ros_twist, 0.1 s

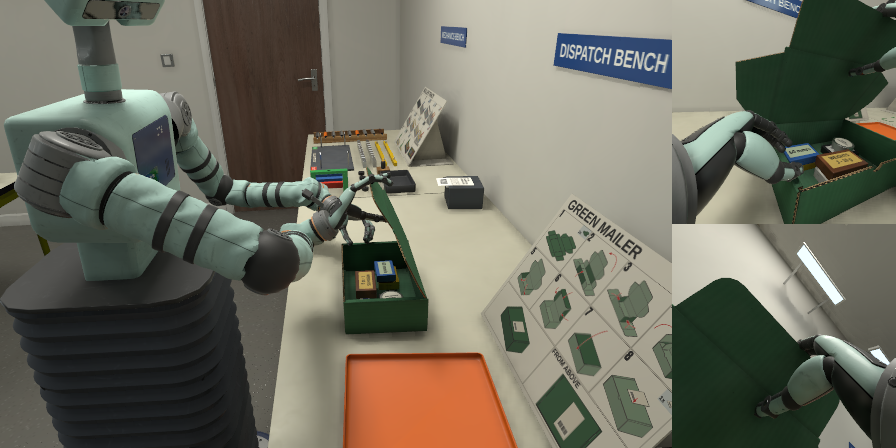R 519 8 243, 99 -2 -11, 11 -1 99, 74, tips 13 1 106, 18 93 102, 4 82 105. L 470 153 89, 10 -82 -56, -98 2 -20, 26, tips 13 -21 105, 17 -58 106, 4 -59 106. Base. Camera 415 -852 585, 0 91 -41, 100 -3 -5

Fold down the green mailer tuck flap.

right_twist: {linear: {x: 0.125, y: -0.004, z: 0.035}, angular: {x: 0.00, y: 0.44, z: 0.00}}
right_gripper: {position: 0.070}
right_thumb: {thumb_x: 0.000, thumb_y: 0.000, thumb_z: 0.000}
right_index: {index_x: 0.000, index_y: 0.000, index_z: 0.000}
right_middle: {middle_x: 0.000, middle_y: 0.000, middle_z: 0.000}
left_twist: {linear: {x: 0.000, y: 0.000, z: 0.000}, angular: {x: 0.00, y: 0.00, z: 0.00}}
left_gripper: {position: 0.027}
left_thumb: {thumb_x: 0.000, thumb_y: 0.000, thumb_z: 0.000}
left_index: {index_x: 0.000, index_y: 0.000, index_z: 0.000}
left_middle: {middle_x: 0.002, middle_y: 0.012, middle_z: -0.003}
cmd_vel: {linear: {x: 0.000, y: 0.000}, angular: {z: 0.00}}
